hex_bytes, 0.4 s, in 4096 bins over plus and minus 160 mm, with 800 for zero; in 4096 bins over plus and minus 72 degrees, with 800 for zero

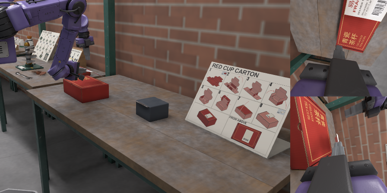R -331 340 1497, 38 18 91, 16 -98 13, 0. L -338 302 1671, 11 99 8, -79 14 -60, 0. Base. Camera 509, 1 31 95, 100 -2 0

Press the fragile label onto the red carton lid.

9AF7AE8E580280A806FEE9F07FC7FE800800800FFF800800800
